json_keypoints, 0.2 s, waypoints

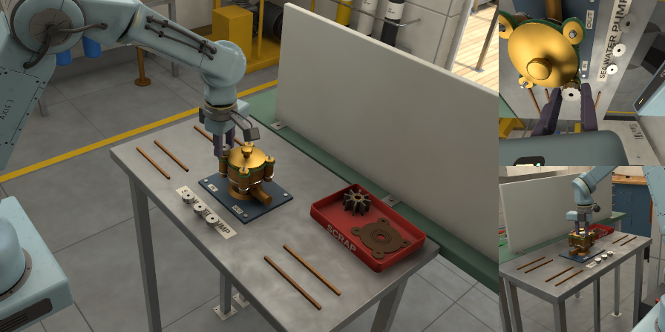R 534 -128 117, 0 0 -100, -96 -29 0, 30. Base. Camera 31 -811 717, 52 61 -60, 78 -63 4
{"arm": {"points": [534.2, -128.3, 237.0, 557.7, -121.2, 116.9, 510.2, -135.7, 117.0]}, "base": [0.0, 0.0, 0.000]}

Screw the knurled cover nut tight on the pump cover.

{"arm": {"points": [537.1, -131.5, 236.9, 552.8, -121.7, 116.9, 520.9, -141.7, 117.0]}, "base": [0.1, 0.0, 0.000]}
